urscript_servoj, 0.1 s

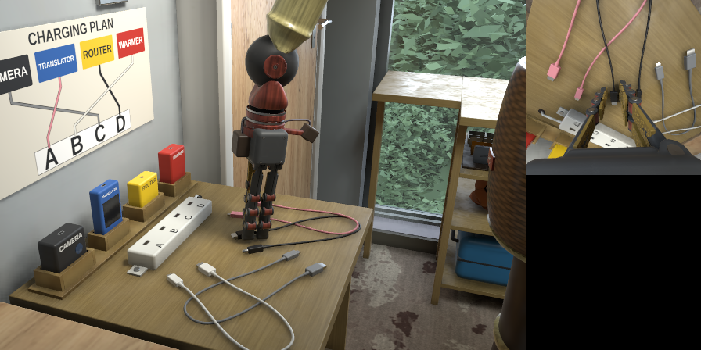R joints -24 42 32 80 3 20 -14, 605 260 23, 9 6 -99, -57 82 -1, 24. Torso joints 316. Base. Camera 378 1036 457, 24 -89 -39, -96 -26 1
servoj([-0.4159, 0.7342, 0.5526, 1.4009, 0.0492, 0.3406, -0.2377])
rq_move(208)
set_torso([0.316])
set_base([0.000, 0.000, 0.0000])

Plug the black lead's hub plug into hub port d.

servoj([-0.4161, 0.7349, 0.5533, 1.4009, 0.0456, 0.3380, -0.2346])
rq_move(255)
set_base([0.000, 0.000, 0.0002])
